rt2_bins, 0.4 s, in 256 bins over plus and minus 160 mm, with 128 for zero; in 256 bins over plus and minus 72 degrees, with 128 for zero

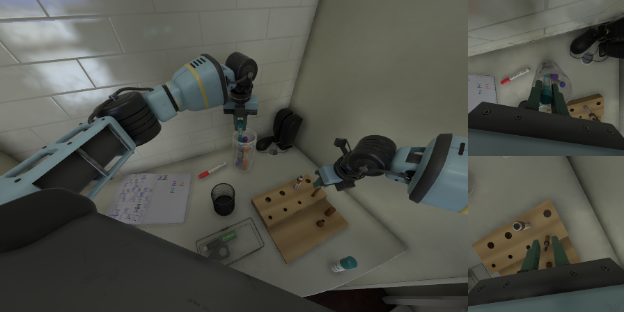R 549 -164 112, 22 12 -97, 47 -88 0, 25. L 646 158 202, 5 -1 -100, 25 -97 2, 19. Base. Head 19 48. Camera 184 26 571, 63 22 -74, 32 -95 0

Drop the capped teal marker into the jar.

0 128 128 128 128 128 128 198 128 128 121 128 128 128 255 128 128 128 128 128
